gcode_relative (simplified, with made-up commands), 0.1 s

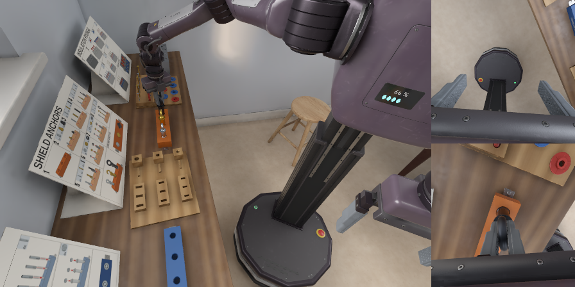R -59 -733 106, 0 -1 -100, -87 50 0, 11. L 375 -18 385, 0 0 -100, 0 -100 0, 110. Base. Camera 593 -226 730, -63 -22 -75, -39 92 5

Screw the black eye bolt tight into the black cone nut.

T1 G91 G1 X0.0 Y0.0 Z0.0 A0.1 B0.0 C-7.7 S0.0
